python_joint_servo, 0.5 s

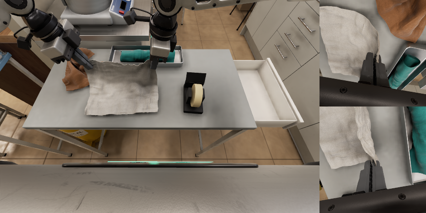R joints 99 16 -107 93 98 -63 -16, 445 21 917, 6 20 -98, 100 0 6, 2. L joints 58 59 -56 104 88 -86 129, 442 244 918, 6 -30 -95, 100 0 6, 2. Torso joints 399. Base. Head 0 62. Camera 104 0 1252, 47 0 -88, 0 -100 0
right.servo_j([1.734, 0.274, -1.876, 1.618, 1.717, -1.091, -0.276])
right.gripper.move(0.002)
left.servo_j([1.021, 1.037, -0.981, 1.820, 1.528, -1.499, 2.258])
left.gripper.move(0.002)
torso.move(0.399)
base.move(0.000, 0.000, 0.000)
head.move(0.002, 1.082)

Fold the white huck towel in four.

right.servo_j([1.788, 0.293, -1.944, 1.856, 1.521, -1.014, -0.010])
right.gripper.move(0.005)
left.servo_j([0.932, 1.231, -0.991, 2.059, 1.506, -1.306, 2.299])
left.gripper.move(0.000)
head.move(0.005, 1.081)
